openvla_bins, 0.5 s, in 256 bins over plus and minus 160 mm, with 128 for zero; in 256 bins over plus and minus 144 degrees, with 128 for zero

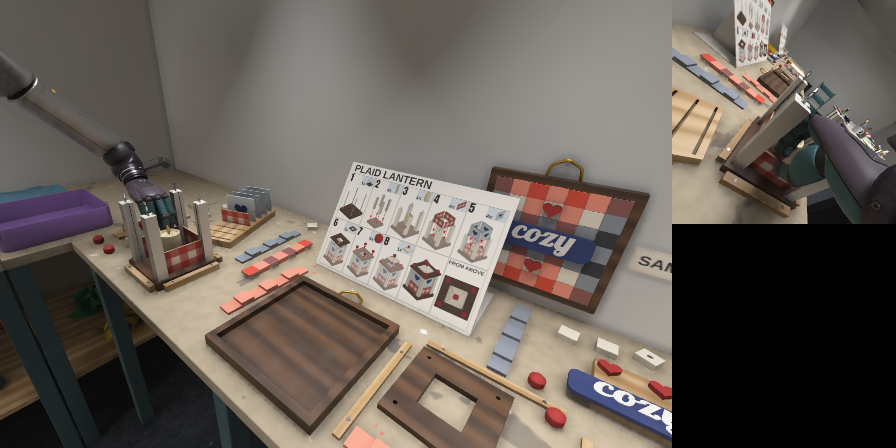R -459 5 848, 16 96 23, 78 1 -62, 13, tips 14 33 125, 24 61 125, 6 61 126, -10 42 60, -21 39 54. Base. Camera 466, 4 -91 -41

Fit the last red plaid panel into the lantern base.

131 63 98 128 128 128 31 128 128 128 128 128 128 128 128 128 128 127 132 128 128 131 128 128 128
